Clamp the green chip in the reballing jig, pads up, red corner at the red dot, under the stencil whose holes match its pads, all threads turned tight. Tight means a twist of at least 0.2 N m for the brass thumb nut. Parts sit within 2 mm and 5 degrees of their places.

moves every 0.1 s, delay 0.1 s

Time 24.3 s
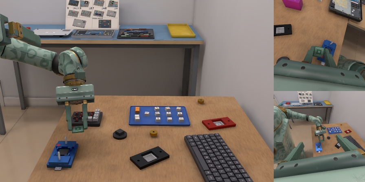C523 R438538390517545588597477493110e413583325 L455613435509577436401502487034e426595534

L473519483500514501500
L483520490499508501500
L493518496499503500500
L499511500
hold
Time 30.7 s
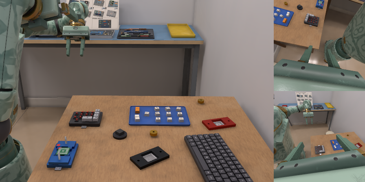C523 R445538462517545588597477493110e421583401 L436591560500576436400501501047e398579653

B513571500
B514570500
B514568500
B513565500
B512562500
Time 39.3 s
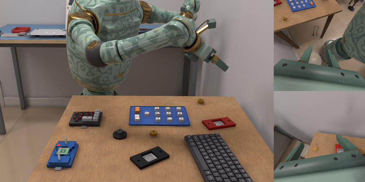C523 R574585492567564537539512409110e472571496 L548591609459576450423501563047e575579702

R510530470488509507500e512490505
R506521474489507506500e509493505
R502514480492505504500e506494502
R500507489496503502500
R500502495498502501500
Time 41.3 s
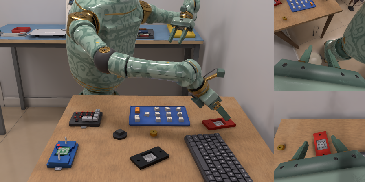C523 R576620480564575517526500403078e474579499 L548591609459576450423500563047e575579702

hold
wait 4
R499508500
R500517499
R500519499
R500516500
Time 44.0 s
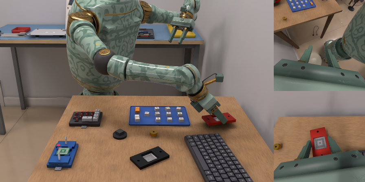C523 R573621478564575516524500403055e471580497 L548591609459576450423500563047e575579702

R457476484501511500500
R450484481500518500500
R447489479500522500500
R447492479501525500500
R446494478500527500500
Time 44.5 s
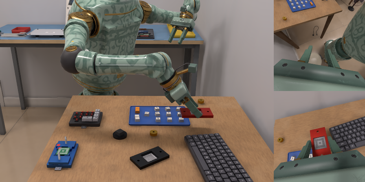C523 R545613466565575490485500401055e442575490 L548591609459576450423500563047e575579702

R445495478500528500500
R445496478500528500500
R444497478500527500500
R443497478500527500500
R443498479500528500500
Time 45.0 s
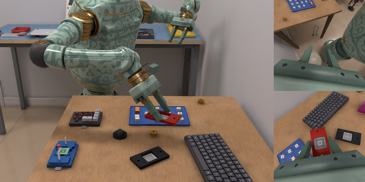C523 R518612455554575462442501419055e417570492 L548591609459576450423500563047e575579702

R443498479500528500500
R443498478500528501500
R441499478500528501500
R441499479500528500500
R441500480500528500500
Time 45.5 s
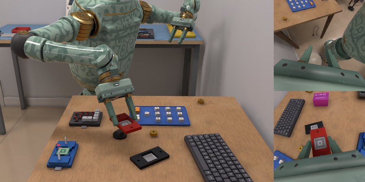C523 R487611443528575440409501458055e403563498 L548591609459576450423500563047e575579702

R441500481500527501500
R442501481500525501500
R443502482500522501500
R447503483500515501500
R455505486500508500500
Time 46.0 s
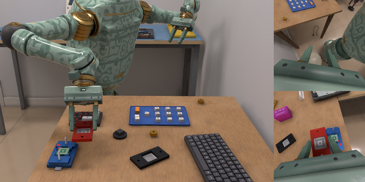C523 R457613433501575434400500499055e394557504 L548591609459576450423500563047e575579702

R470509491
R484510496
R493507498
hold
hold
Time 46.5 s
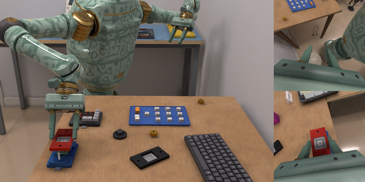C523 R448617430500575434400501501055e391555506 L548591609459576450423500563047e575579702

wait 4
R501500501
hold
hold
hold
R498499500
R496499500
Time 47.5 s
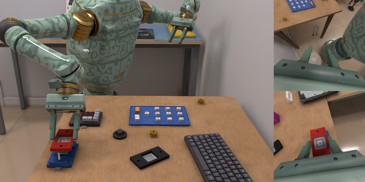C523 R448617431500575434400501501055e391555506 L548591609459576450423500563047e575579702

R495500500500501501500e498503501
R497502500
R499503499500500500500
R499504499
R500504499
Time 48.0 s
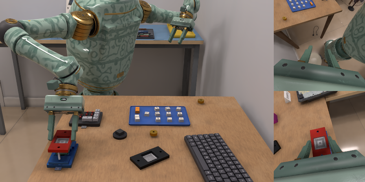C523 R447619430499576435400500502055e391556506 L548591609459576450423500563047e574579703

R500504500
R499505501
R499507502
R500507502
R500504502
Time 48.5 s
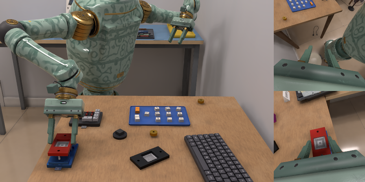C523 R447621430499575434400500502055e391557505 L548591609459576450423500563047e574579703

R500504502
R500505502
R500505502
R500505502
R500504502
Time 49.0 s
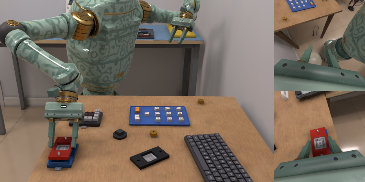C523 R447624430499575434400500502055e392557505 L548591609459576450423500563047e574579703

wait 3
R500500502
R500501502
R500502502
hold
R500499501
hold
hold
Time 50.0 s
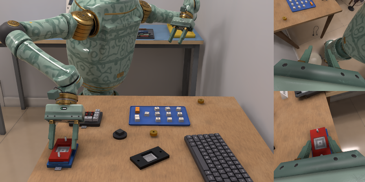C523 R447625430499575434400500502055e392558505 L548591609459576450423500563047e574579703

hold
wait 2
R500499502500500500513
R500497501
R500489501
R503479501501499500500
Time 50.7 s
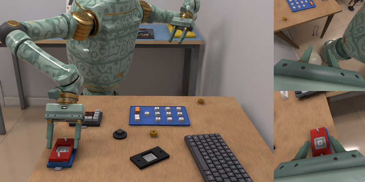C523 R447623430499575434400500502068e392557505 L548591609459576450423500563047e574579703

R513475505503496503500
R525477510506492506500
R535485515510487510500
R542492518513481514500
R547497520516476515500
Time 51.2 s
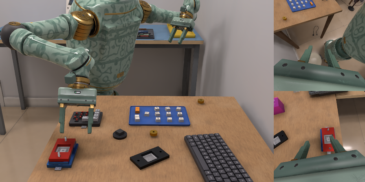C523 R462613436499584445403487481068e399560500 L548591609459576450423501563047e574579703

R550500522517474514478
R550501523518472513500
R550502524518471511500
R551503524517470509500
R550505523517469507500
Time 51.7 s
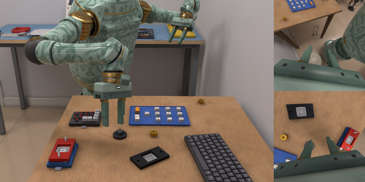C523 R489614449500597476431482430046e423570491 L548591609460576450423501563047e575579703

R548505522516471505500
R544506521515474503500
R540508518511480502500
R535509515507487500500
R525510511503493499500
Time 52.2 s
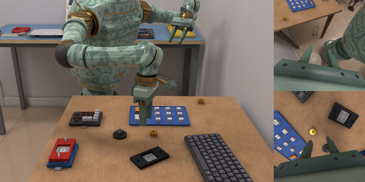C523 R513618459500600499468499405046e447571490 L548591609459576450423501563047e574579703

R514511507
R506507503
hold
hold
hold
hold
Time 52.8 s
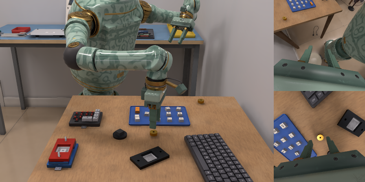C523 R517621461500600500470500405046e450573490 L548591609459576450423500563047e574579703

hold
R499499499
hold
R499499500
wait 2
R498510500
R497520500501500500500
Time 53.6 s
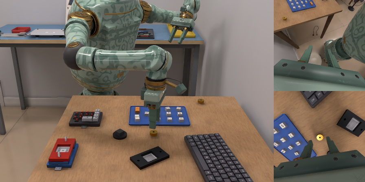C523 R516621461500600500470500405046e450574490 L548591609459576450423500563047e574579703

R497523500
R499518500
R499510500
hold
hold
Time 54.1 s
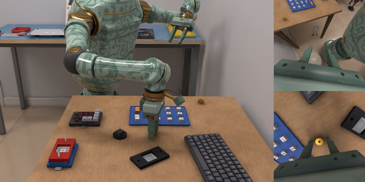C523 R515630461500600501470501405046e450577491 L548591609459576450423500563047e574579703

R500499501500500500471
hold
hold
hold
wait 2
R499490500500500500490
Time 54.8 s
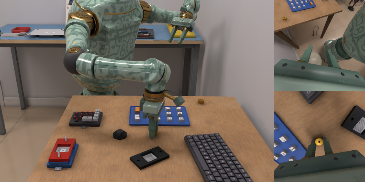C523 R515630461500600501470501405025e450577491 L548591609459576450423500563047e574579703

R497480499
R489472494500497500500
R480470489500492500500
R470476483500485500500
R462484479500480500500
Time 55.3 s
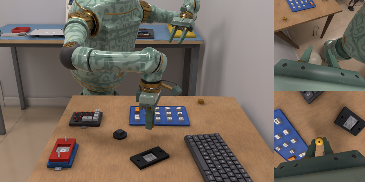C523 R509619457500600501478501402025e443570489 L548591609459576450423500563047e574579703

R458490477500476500500
R456492476500474500500
R455494476500473501500
R455496476500473501500
R455497476500473500500
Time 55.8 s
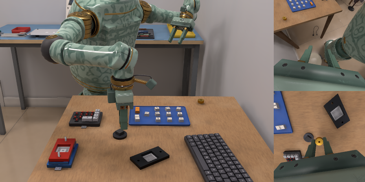C523 R486615444500600501525500403025e429565490 L548591609459576450423500563047e574579703

R455497475500473500500
R455498476500473500500
R455499476500473501500
R456500477500475501500
R458501478500477501500
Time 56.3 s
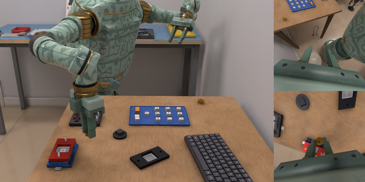C523 R460614430501600501571500430025e422563491 L548591609459576450423500563047e574579703

R462503480499483500500
R467506483499490500500
R478509489
R490511494500499501500
R497507498
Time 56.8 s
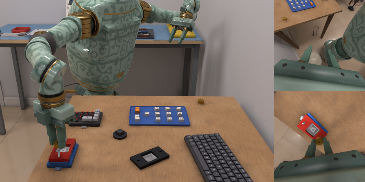C523 R446618422501600500582499443025e424564490 L548591609459576450423501563047e574579703

hold
hold
hold
R504498501
R507497502
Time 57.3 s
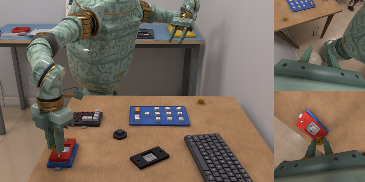C523 R446619421500600500582500443025e424564490 L548591609459576450423500563047e574579703

hold
R502499501
R500499500
R500499500
hold
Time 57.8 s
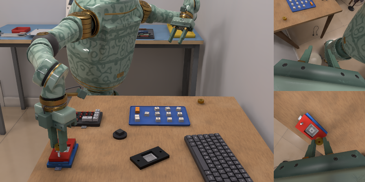C523 R448618422500600500582500443025e424564490 L548591609459576450423500563047e574579703

R500500500499500500500
R500502499
R499503499
R499503499
R498503499
R497504498
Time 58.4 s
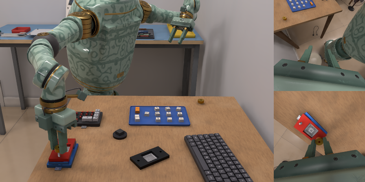C523 R448620421500600500582500443025e425565490 L548591609459576450423500563047e574579703

R498505499
R500500500500500500500
R499500499
hold
hold
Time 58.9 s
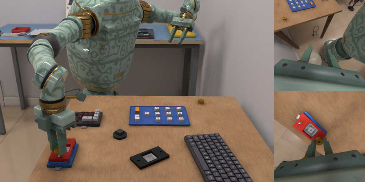C523 R447620421501600500582499443025e425565490 L548591609459576450423500563047e575579703

hold
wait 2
R500498501
R500498502
hold
hold
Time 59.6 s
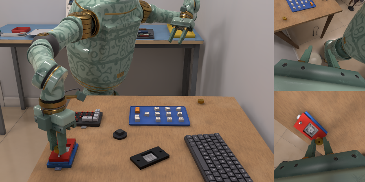C523 R447620421501600499582499443025e424565490 L548591609459576450423500563047e574579703

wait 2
R500501500
R500503500
R500503501
R500503501
R500503501
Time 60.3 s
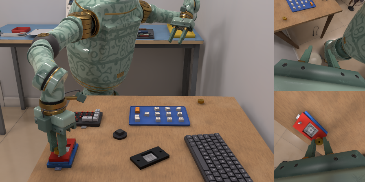C523 R447621421501600499582499443025e424565490 L548591609459576450423500563047e574579703

R500503501
R500503501
hold
R500501501
hold
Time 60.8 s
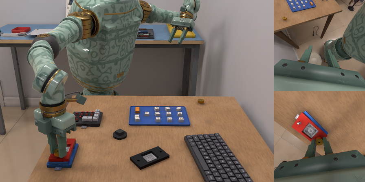C523 R447622421501600499582499443024e425566490 L548591609459576450423501563047e574579703

hold
R500501501500506500500
R500501501500517500500
R500501501500531500500
R500501501500544500500
R500501501500552499500
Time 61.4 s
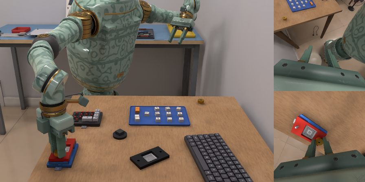C523 R447622421500600499559499419024e425566490 L548591609459576450423500563047e574579703

R500501500499554499500
R500501500499555500500
R500501501499555500500
R500501501499555499500
R500501500499554499500
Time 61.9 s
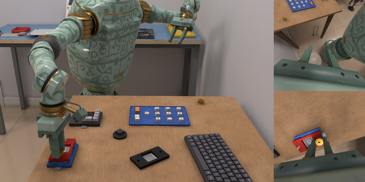C523 R447622421500600500463500407024e425567490 L548591609459576450423500563047e574579703

R500501500500554500500
R500501500500555500500
R500501500499555500500
R499501500499555499500
R499501500499555499500
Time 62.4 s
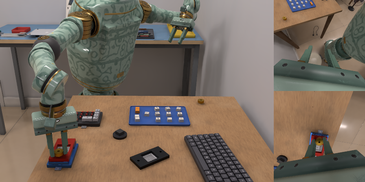C523 R447623421501600500402501482024e425568490 L548591609459576450423501563047e574579703

R499501500500554500500
R500501500500554500500
R500501501499555499500
R499501501499555499500
R499500501500555499500
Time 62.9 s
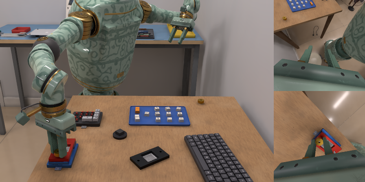C523 R447623421502600499433502574024e424569491 L548591609459576450423500563047e574579703

R499500501500554499500
R499500501500554499500
R499500501499555500500
R499500501499555500500
R499500501499554499500
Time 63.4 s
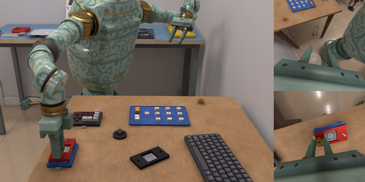C523 R447623421501600498528501596024e424570491 L548591609459576450423500563047e574579703

R499500501499553499500
R498500501500546500500
R499500501500533500500
R499500501500519500500
hold
